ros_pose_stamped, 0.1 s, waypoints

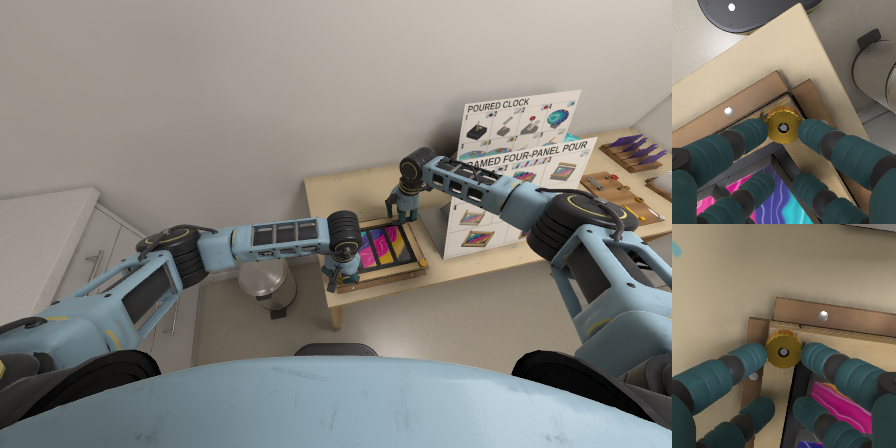R 538 -201 44, -1 0 -100, -93 -36 1, 19, tips 19 -17 131, 19 18 131, -19 13 131, -19 -14 131. L 345 -16 45, -1 0 -100, 32 95 -1, 16, tips 18 16 131, 19 -17 131, -19 -13 131, -19 13 131. Base. Head 0 57. Camera 123 0 648, 54 0 -84, 0 -100 0
right_pose: {position: {x: 0.5375, y: -0.2006, z: 0.0440}, orientation: {x: 0.825, y: -0.565, z: -0.002, w: 0.003}}
right_gripper: {position: 0.0187}
right_thumb: {thumb_x: 0.0187, thumb_y: -0.0174, thumb_z: 0.1309}
right_index: {index_x: 0.0186, index_y: 0.0176, index_z: 0.1309}
right_middle: {middle_x: -0.0186, middle_y: 0.0132, middle_z: 0.1307}
right_ring: {ring_x: -0.0186, ring_y: -0.0136, ring_z: 0.1306}
left_pose: {position: {x: 0.3454, y: -0.0163, z: 0.0451}, orientation: {x: -0.163, y: -0.987, z: 0.002, w: 0.002}}
left_gripper: {position: 0.0164}
left_thumb: {thumb_x: 0.0185, thumb_y: 0.0156, thumb_z: 0.1312}
left_index: {index_x: 0.0186, index_y: -0.0170, index_z: 0.1308}
left_middle: {middle_x: -0.0186, middle_y: -0.0133, middle_z: 0.1309}
left_ring: {ring_x: -0.0186, ring_y: 0.0133, ring_z: 0.1308}
base: {forward: 0.0000, left: 0.0000, turn_left: 0.000}
head: {pan: 0.001, tilt: 1.001}

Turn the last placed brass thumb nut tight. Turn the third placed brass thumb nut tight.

right_pose: {position: {x: 0.5417, y: -0.2001, z: 0.0431}, orientation: {x: 0.764, y: -0.645, z: -0.003, w: 0.003}}
right_gripper: {position: 0.0067}
right_thumb: {thumb_x: 0.0187, thumb_y: -0.0114, thumb_z: 0.1289}
right_index: {index_x: 0.0186, index_y: 0.0086, index_z: 0.1279}
right_middle: {middle_x: -0.0186, middle_y: 0.0072, middle_z: 0.1277}
right_ring: {ring_x: -0.0186, ring_y: -0.0076, ring_z: 0.1276}
left_pose: {position: {x: 0.3434, y: -0.0208, z: 0.0436}, orientation: {x: -0.269, y: -0.963, z: 0.002, w: 0.003}}
left_gripper: {position: 0.0000}
left_thumb: {thumb_x: 0.0185, thumb_y: 0.0110, thumb_z: 0.1289}
left_index: {index_x: 0.0186, index_y: -0.0089, index_z: 0.1284}
left_middle: {middle_x: -0.0186, middle_y: -0.0072, middle_z: 0.1283}
left_ring: {ring_x: -0.0186, ring_y: 0.0072, ring_z: 0.1283}
base: {forward: 0.0000, left: 0.0004, turn_left: 0.000}
head: {pan: 0.004, tilt: 1.000}
